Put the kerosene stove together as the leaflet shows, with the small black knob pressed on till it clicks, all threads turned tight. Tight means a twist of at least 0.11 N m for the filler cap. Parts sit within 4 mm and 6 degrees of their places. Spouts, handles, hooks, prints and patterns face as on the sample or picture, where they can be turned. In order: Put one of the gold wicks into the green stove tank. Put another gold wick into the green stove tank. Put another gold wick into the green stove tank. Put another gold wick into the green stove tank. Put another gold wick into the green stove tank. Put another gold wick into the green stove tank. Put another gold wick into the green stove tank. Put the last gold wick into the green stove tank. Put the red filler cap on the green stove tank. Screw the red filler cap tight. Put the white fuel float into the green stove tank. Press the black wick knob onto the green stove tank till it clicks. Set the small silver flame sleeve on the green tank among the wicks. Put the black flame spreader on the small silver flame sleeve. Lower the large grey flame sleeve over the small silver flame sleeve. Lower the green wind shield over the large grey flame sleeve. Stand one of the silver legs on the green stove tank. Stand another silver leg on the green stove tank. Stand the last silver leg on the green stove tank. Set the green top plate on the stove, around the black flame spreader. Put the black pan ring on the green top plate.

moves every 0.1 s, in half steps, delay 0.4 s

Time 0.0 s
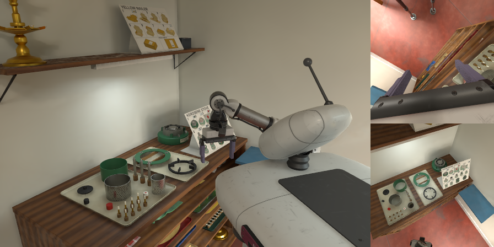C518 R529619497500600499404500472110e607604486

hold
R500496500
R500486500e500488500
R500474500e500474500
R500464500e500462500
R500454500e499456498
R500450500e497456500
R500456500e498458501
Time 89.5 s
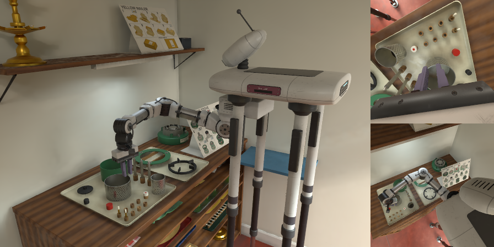C518 R430654531501600500430501428020e467596613

R491558457498492501500
R494556481498496501500
R498548494
R500534500
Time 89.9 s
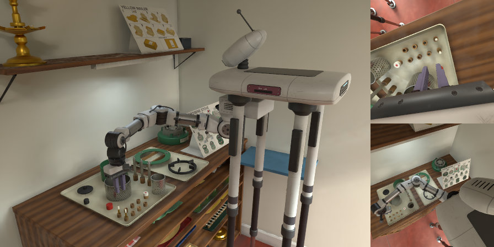C518 R426662510501600500436501423020e463602591

hold
hold
hold
R500504500
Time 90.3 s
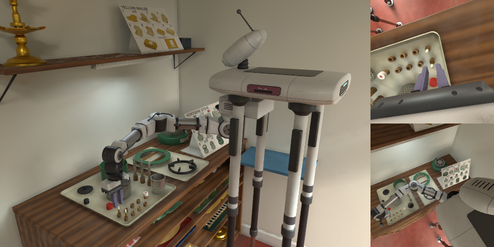C518 R425674504501600500439501421020e463609584

R498506501
hold
hold
hold
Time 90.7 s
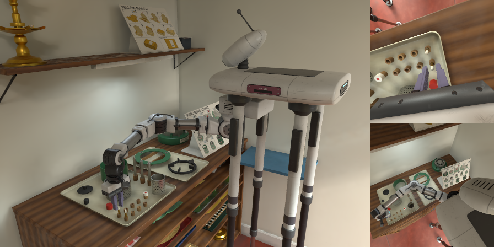C518 R425676504501600500439501421020e462609585

R500500500500500500480
hold
hold
hold
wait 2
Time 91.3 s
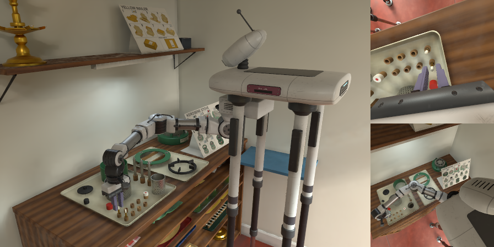C518 R425676504501600500439501421020e462610585

R501488502
R501466502
R504448510500502500500
R509440529500506500500
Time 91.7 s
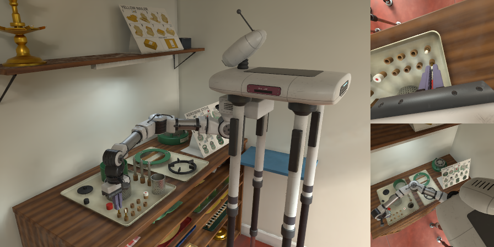C518 R425676504501600500439501421006e462610585

R516442555500510500500
R522448577500512500500
R527456591500512500500
R529464597500512500500
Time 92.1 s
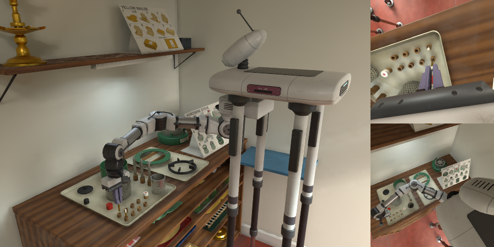C518 R425668506501600500438500421006e463606586

R529470600500510497500
R530474601500510497500
R530476601502512499500
R530478601502512499500
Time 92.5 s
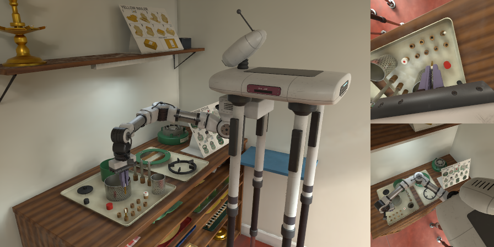C518 R431658523500600499432499427006e465599603

R530482601500510497500
R532484603499510498500
R532486603500510500500
R533486601502510499500
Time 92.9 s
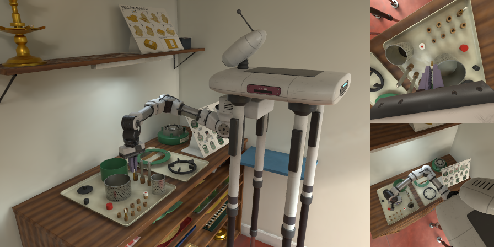C518 R438652544500600500426500433006e471594624

R532486600502510499500
R532488600502510499500
R532490603500510500500
R532490603500510500500
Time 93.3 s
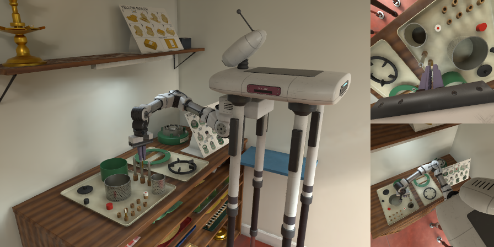C518 R445648566500600499421499439006e484592644

R533490601502510499500
R533492601502510499500
R532492603502510499500
R532492603499510498500
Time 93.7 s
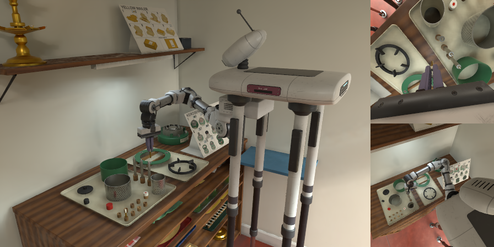C518 R452646588500600499417499445006e501591661

R529492602500508500500
R529494602502508499500
R529494602502510499500
R529494602500510500500
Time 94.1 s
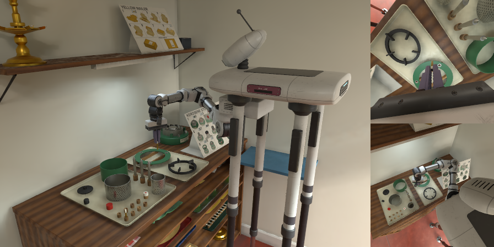C518 R460644610500600499413500451006e520593672

R527492604500510500500
R527494604502510499500
R527494604502512499500e568482496
R524494604502512499500e563476493
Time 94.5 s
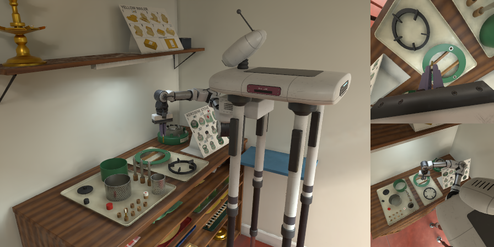C518 R466642633500600499409500458006e540596678

R523492605500510500500
R520494605500510500500
R519494606503512500500
R519492606503512500500
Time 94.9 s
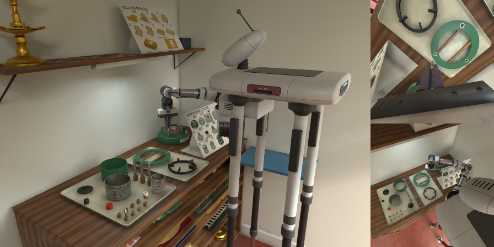C518 R473641655500600499406500465006e556597679

R517494605500512500500
R513496606500512500500
R511498607502512499500
R509502607503514500500
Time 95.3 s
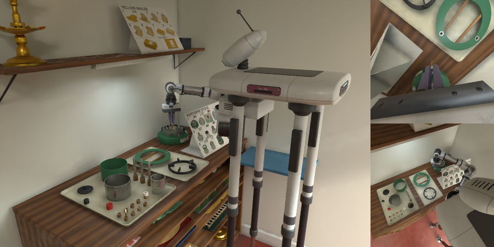C518 R477639678500600499404500473006e565597679

R506512601503514500500
R504526590500514500500
R501534565500510500500
R499538535503506500500
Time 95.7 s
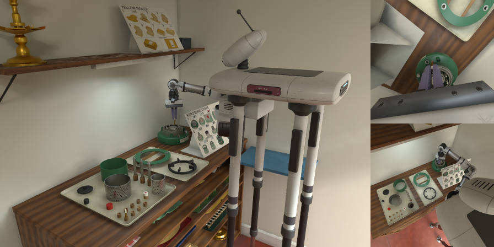C518 R481639701500600498402500482006e565598679

R496530511503504500500
R498516501
hold
hold
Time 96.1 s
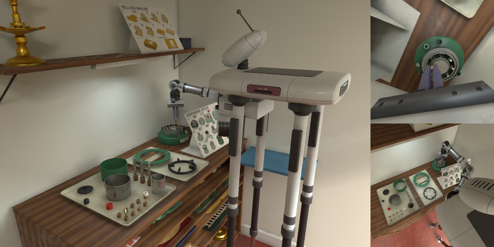C518 R482644718500600498400500491006e561601680

hold
R500518497497500500500
R500536494
R500538497
R500528500498500501500
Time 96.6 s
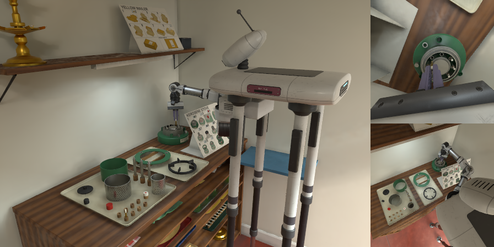C518 R482647719500600499400500492006e561602680

R500526500
R500526500
R500530500
R500536500
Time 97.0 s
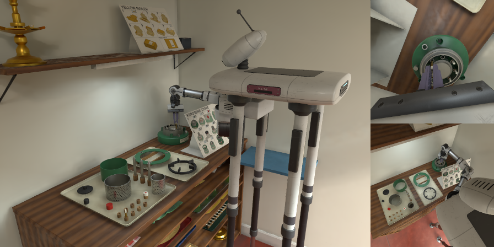C518 R482653718500600498400500492006e562605680

R500538500
R499534498
R499522498
hold
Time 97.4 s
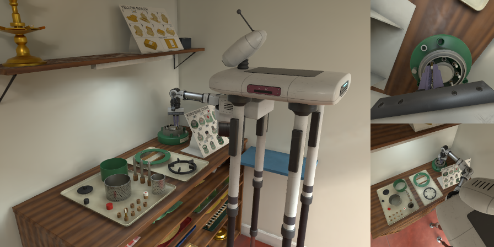C518 R482658718500600497400499492006e562608681

R500506500
R500502500
R500500500
hold
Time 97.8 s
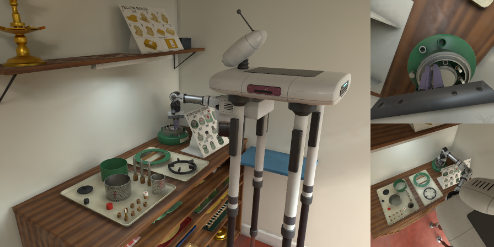C518 R482664718499600497400499492006e563611681

hold
R500500500500500500514
hold
hold
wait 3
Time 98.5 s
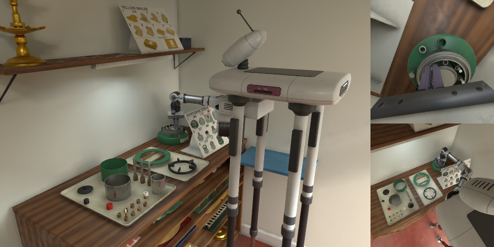C518 R482664718500600497400499492006e563611681

R500488497
R499466496
R496450480500498500500
R489448451500496500500
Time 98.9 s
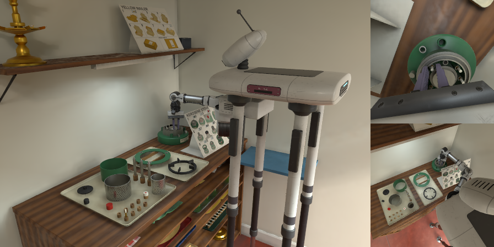C518 R482664718500600497400499492020e563611681

R485456423500496500500
R479468404500496500500
R477480395
R479486391500498500500
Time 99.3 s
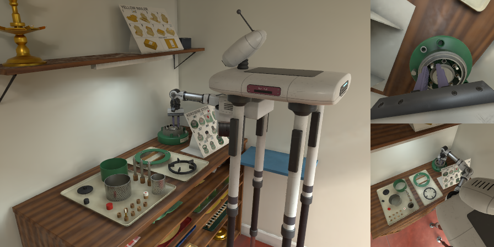C518 R482657717499600497400499492020e563608681

R479490391500496500500
R477492389
R476496391497496500500
R477496392
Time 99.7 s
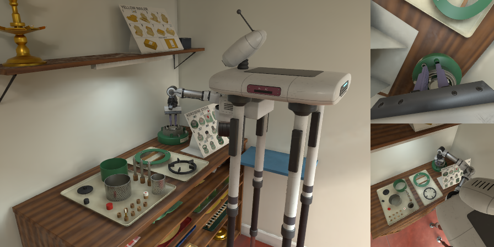C518 R477650697500600498401499489020e564603680

R477496389500498500500
R477496389500498500500
R479498391498496501500
R477500392498496501500
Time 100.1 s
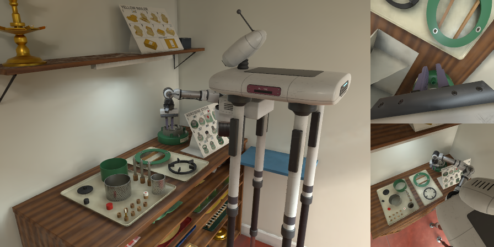C518 R472648674500600498401500486020e561601680

R477498392
R477498389499498498500
R477498389499496498500
R477498392500496500500
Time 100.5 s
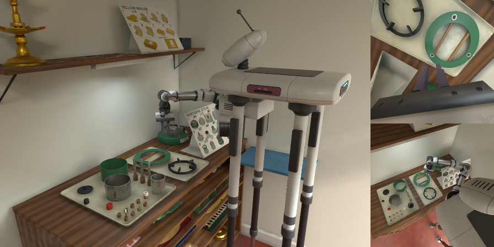C518 R467647650500600498401499484020e552598680

R479500391
R479500391498498501500
R477500392498496501500
R477500392
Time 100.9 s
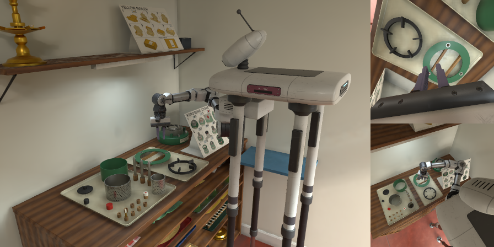C518 R462647626500600498402500482020e536594677

R479502391500498500500
R479502391500496500500
R479502391
R477504392498498501500
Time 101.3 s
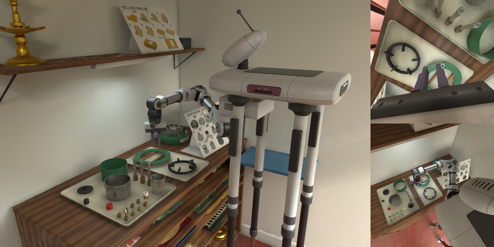C518 R457647602500600499402500480020e517590670

R477506392498498501500
R479506391
R479508391500498500500
R477510392500496500500
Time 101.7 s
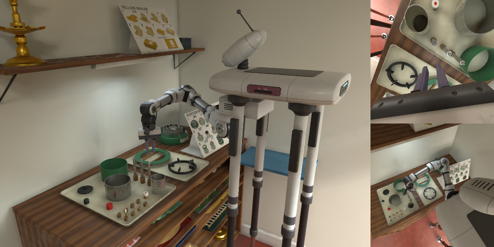C518 R452647579501600499402500478020e497587656

R477512392
R477514392498498501500
R477518392
R479520394500498503500
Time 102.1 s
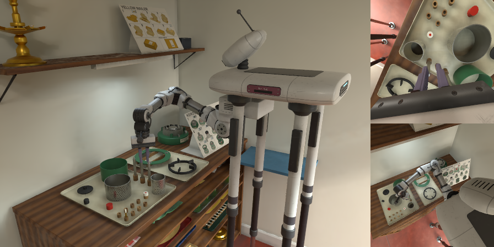C518 R447649555501600499403501477020e481586638

R477524395
R478530397500498500500
R478540399
R478548405
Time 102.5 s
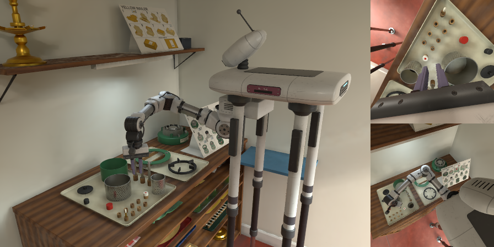C518 R441652532501600499403501475020e470589617

R484556427
R489562457
R493558483
R496550495
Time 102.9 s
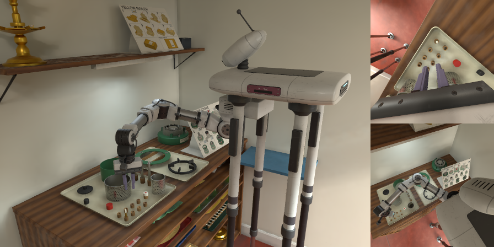C518 R436659509501600500404501474020e465595594

R500534500
R500516500
hold
hold
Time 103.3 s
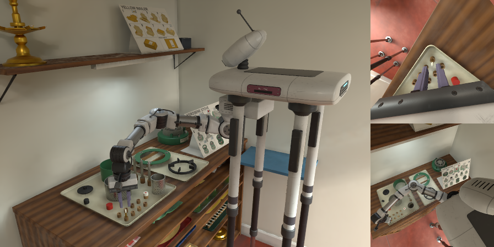C518 R434671498501600500404501474020e464603582

hold
R500500500500500500480
hold
hold
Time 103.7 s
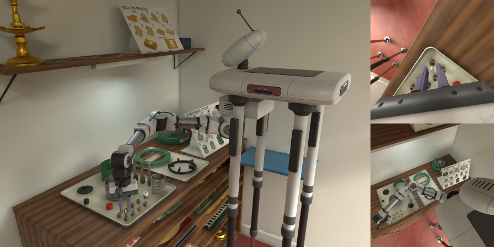C518 R434676498501600499403501474020e463605582

hold
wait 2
R500486500
R500466500
R499448511500502500500
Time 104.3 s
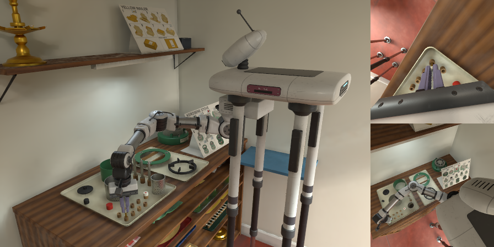C518 R434676498501600499403501474006e463605582

R501438531500506500500
R500440558500512500500
R502448581500514500500
R504458595500516500500
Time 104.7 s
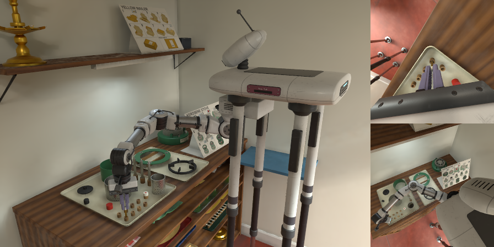C518 R434671498501600499403501474006e463603582

R506466601502516499500
R509472604502518499500
R512476604502518499500
R514478604500516500500
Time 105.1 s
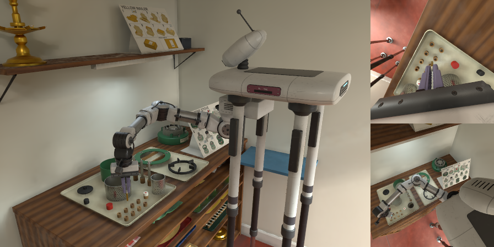C518 R434659512500600499402500482006e465595594

R517482605500516500500
R517484605500518497500e538508595
R519484603500518497500e541516592
R520488605502518499500e551504588
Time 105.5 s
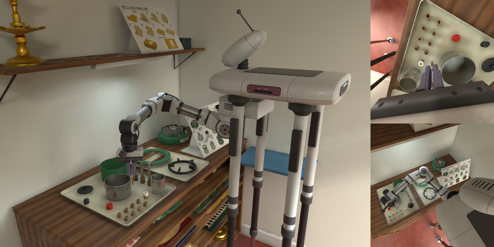C518 R437653534500600499400500495006e470589615

R522488603502518499500
R523488602500518500500
R524488604500518500500
R526490605502520499500
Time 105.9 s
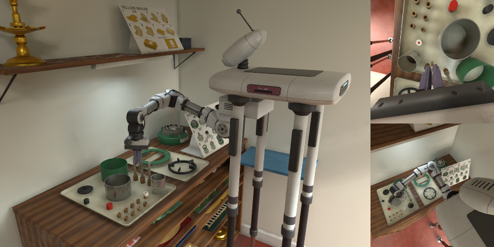C518 R441649557500600499400500509006e479589636

R524490604502520499500
R524490604500520500500
R527492604500518500500
R527492604502518499500
